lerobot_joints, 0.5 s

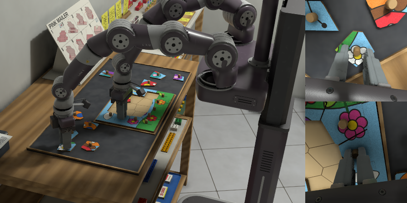R joints -40 57 32 57 0 35 44, 425 118 33, 0 0 -100, 6 100 0, 10. L joints 20 75 1 66 0 38 25, 544 363 31, 1 0 -100, -71 71 0, 28. Torso joints 760. Base. Camera -156 1605 1041, 25 -82 -51, -95 -32 4
{"right_j1.pos": -40.1, "right_j2.pos": 56.8, "right_j3.pos": 31.7, "right_j4.pos": 56.6, "right_j5.pos": 0.0, "right_j6.pos": 35.0, "right_j7.pos": 43.6, "right_grip.pos": 11, "left_j1.pos": 19.7, "left_j2.pos": 75.2, "left_j3.pos": 0.8, "left_j4.pos": 66.0, "left_j5.pos": 0.0, "left_j6.pos": 37.5, "left_j7.pos": 25.3, "left_grip.pos": 30, "t1.pos": 760.1, "forward.pos": 0.0, "left.pos": 0.0, "turn_left.pos": 0.0}

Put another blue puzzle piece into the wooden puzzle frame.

{"right_j1.pos": -40.2, "right_j2.pos": 57.2, "right_j3.pos": 31.6, "right_j4.pos": 56.3, "right_j5.pos": 0.0, "right_j6.pos": 35.0, "right_j7.pos": 43.7, "right_grip.pos": 0, "left_j1.pos": 19.8, "left_j2.pos": 76.0, "left_j3.pos": 0.8, "left_j4.pos": 65.2, "left_j5.pos": 0.0, "left_j6.pos": 37.6, "left_j7.pos": 25.1, "left_grip.pos": 0, "t1.pos": 760.1, "forward.pos": 0.0, "left.pos": 0.1, "turn_left.pos": 0.0}
